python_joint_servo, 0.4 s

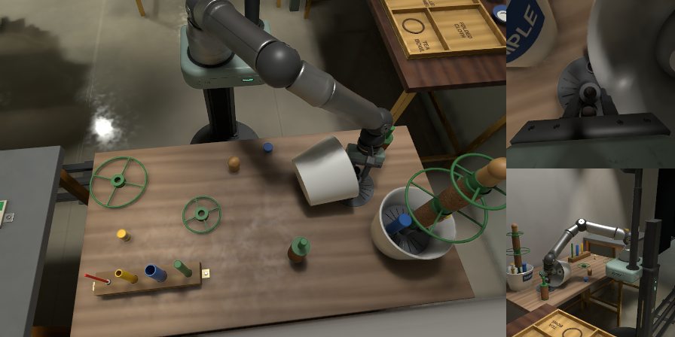R joints -22 73 48 83 94 -61 117, 488 442 48, 34 -10 -93, -27 -96 0, 34. Torso joints 595. Camera 891 48 980, -45 6 -89, 10 99 1
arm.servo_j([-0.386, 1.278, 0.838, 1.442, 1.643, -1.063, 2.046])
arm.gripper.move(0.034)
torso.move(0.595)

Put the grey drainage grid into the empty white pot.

arm.servo_j([-0.376, 1.252, 0.850, 1.460, 1.656, -1.071, 2.032])
arm.gripper.move(0.000)
